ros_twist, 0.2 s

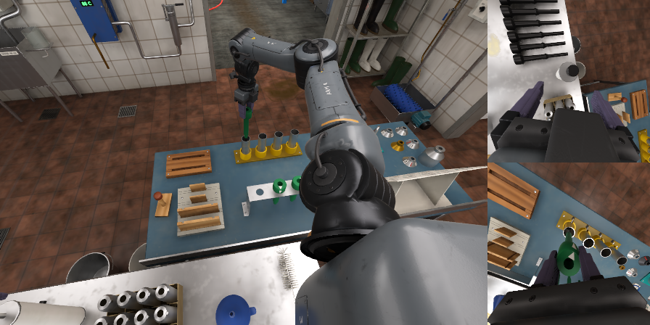R 248 -793 316, 0 1 -100, -55 -83 -1, 38. L 667 -1 425, 40 -14 -90, -7 -99 12, 94. Base. Head -83 54. Camera 169 -73 934, 7 -59 -80, -99 -12 0

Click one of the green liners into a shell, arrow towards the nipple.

right_twist: {linear: {x: 0.000, y: -0.002, z: -0.001}, angular: {x: 0.00, y: 0.00, z: 0.00}}
right_gripper: {position: 0.036}
left_twist: {linear: {x: 0.000, y: 0.000, z: 0.000}, angular: {x: 0.00, y: 0.00, z: 0.00}}
left_gripper: {position: 0.094}
cmd_vel: {linear: {x: 0.000, y: 0.000}, angular: {z: 0.00}}
head: {pan: 0.00, tilt: 0.00}
